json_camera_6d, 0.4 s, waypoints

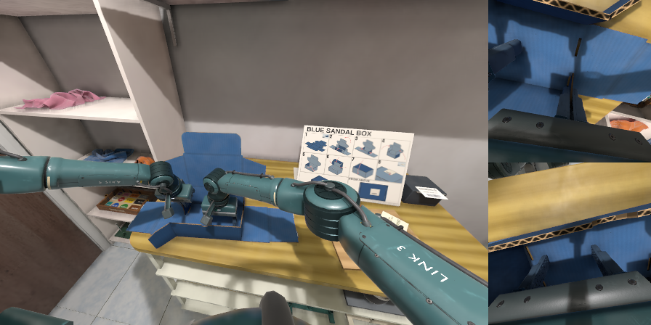R -81 223 600, 0 81 58, -100 -4 6, 80. L -227 158 622, 2 59 80, -100 -5 7, 3. Base. Head 9 35. Camera 542, 0 -82 -57
{"right": {"position": [-0.081, 0.223, 0.600], "rotation": [-0.078, 0.583, -0.808, -0.997, -0.044, 0.064], "gripper": 0.080}, "left": {"position": [-0.227, 0.158, 0.622], "rotation": [-0.077, 0.804, -0.590, -0.997, -0.047, 0.065], "gripper": 0.003}, "base": [0.000, 0.000, 0.000], "head": [0.154, 0.615]}

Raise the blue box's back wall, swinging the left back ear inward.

{"right": {"position": [-0.076, 0.211, 0.591], "rotation": [-0.091, 0.581, -0.809, -0.996, -0.051, 0.075], "gripper": 0.080}, "left": {"position": [-0.227, 0.166, 0.628], "rotation": [-0.083, 0.795, -0.601, -0.996, -0.054, 0.066], "gripper": 0.000}, "base": [0.000, 0.000, 0.000], "head": [0.154, 0.615]}
